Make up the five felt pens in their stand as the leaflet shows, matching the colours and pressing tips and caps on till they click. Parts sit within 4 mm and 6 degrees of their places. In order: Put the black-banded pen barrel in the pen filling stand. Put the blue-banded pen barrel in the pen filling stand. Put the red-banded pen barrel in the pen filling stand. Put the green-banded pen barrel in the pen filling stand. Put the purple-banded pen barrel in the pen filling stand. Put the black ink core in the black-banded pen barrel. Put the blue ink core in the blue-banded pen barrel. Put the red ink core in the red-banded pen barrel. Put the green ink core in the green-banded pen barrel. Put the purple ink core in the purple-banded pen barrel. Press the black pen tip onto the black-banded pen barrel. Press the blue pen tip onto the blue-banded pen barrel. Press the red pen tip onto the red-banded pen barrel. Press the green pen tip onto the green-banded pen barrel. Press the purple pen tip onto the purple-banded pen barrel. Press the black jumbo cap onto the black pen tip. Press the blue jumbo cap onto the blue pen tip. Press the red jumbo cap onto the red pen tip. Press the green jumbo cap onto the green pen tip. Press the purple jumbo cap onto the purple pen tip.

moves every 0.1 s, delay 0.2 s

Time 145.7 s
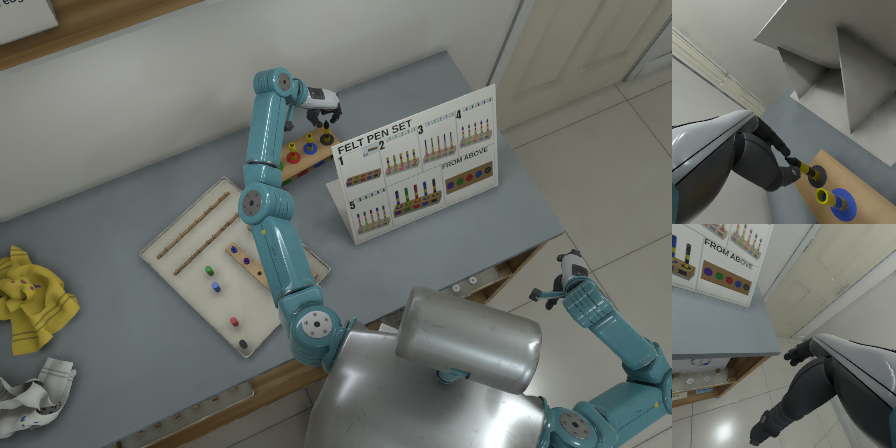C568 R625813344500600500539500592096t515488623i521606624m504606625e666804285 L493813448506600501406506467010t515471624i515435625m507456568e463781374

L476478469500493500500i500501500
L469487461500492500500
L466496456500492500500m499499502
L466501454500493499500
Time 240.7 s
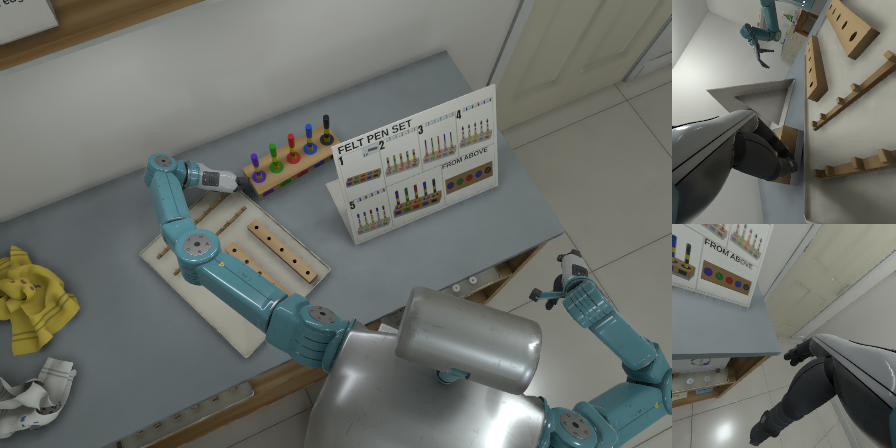C568 R625813344500600500539500592096t515488623i521606624m504606625e666804284 L437838415536585539407529523000t515460625i517448626m507457574e430785347

L500500500m500500497
Lm500500497
Li501504499m500500497
hold
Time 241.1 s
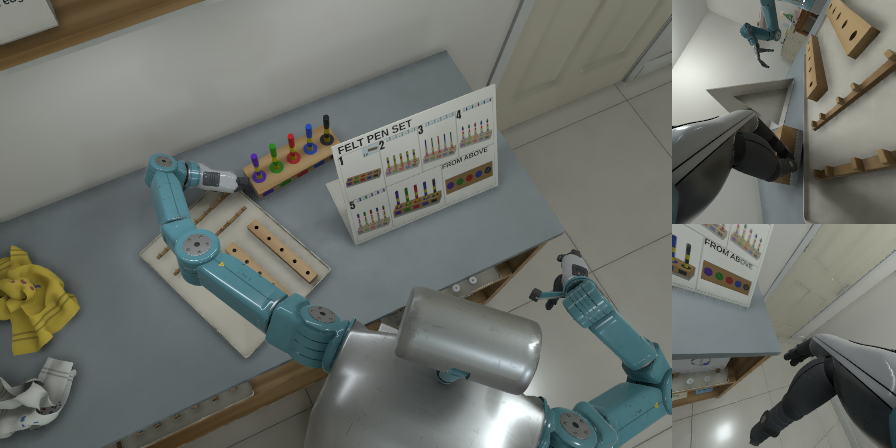C568 R625813344500600500539500592096t515488623i521606624m504606625e666804284 L438838415536585539407529522000t515460624i517449625m507456572e429785346

Lm500500498
hold
hold
L503500502
L506500504t500496499i500503499
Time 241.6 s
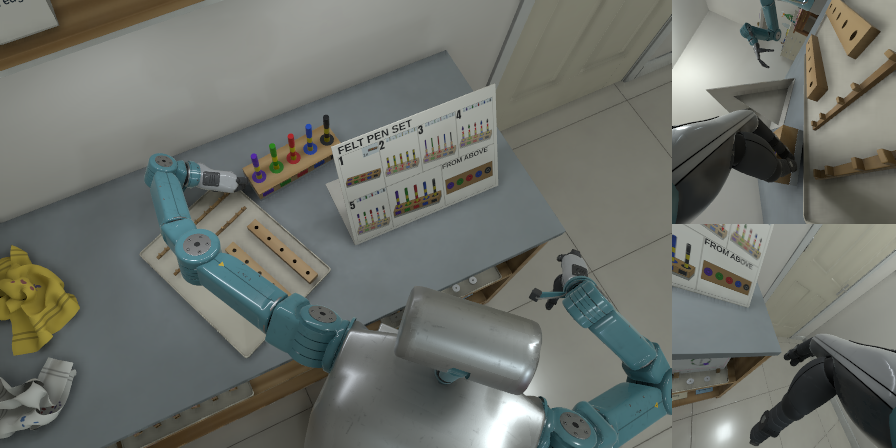C568 R625813344500600500539500592096t515488623i521606624m504606625e666804284 L438838415536585539407529522000t515460624i517449626m507456568e429785346

L509500506
L511500507
L514500509i501503499
L518500512t501496498
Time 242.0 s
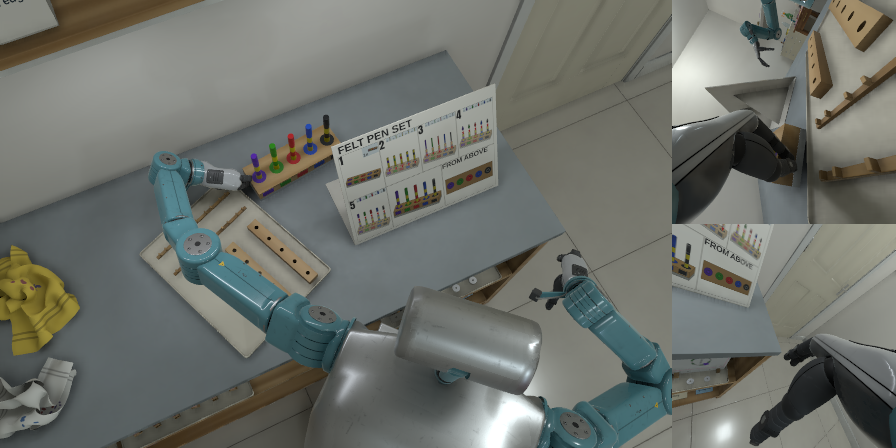C568 R625813344500600500539500592096t515488623i521606624m504606625e666804284 L440839417535585539407529522000t515461624i517450625m507456568e430785347

L523500516
L527501518t501492497i499494502
L531501519
L532500519t502485497i499491504m500500501
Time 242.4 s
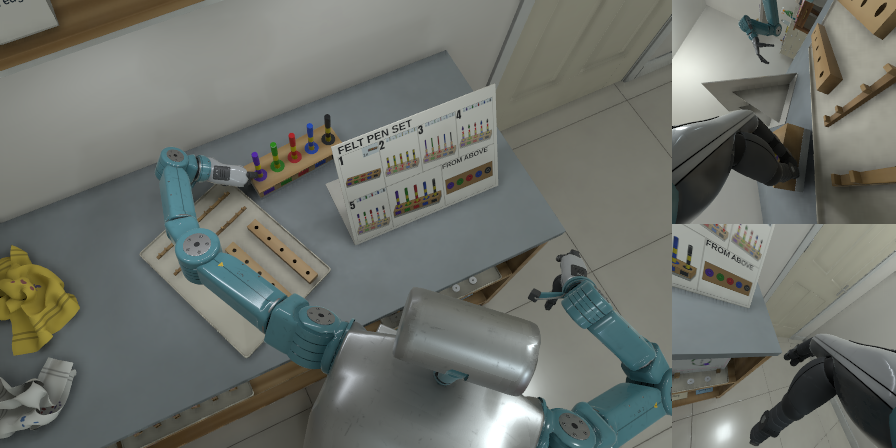C568 R624812343500600500538500592096t515488623i521606624m504606625e665804285 L444838420534586539406528521000t513469626i519462620m507456568e430785347

L533500519
L532500518t502484496m500500502
L528500515t502484496
L523500512t503483496
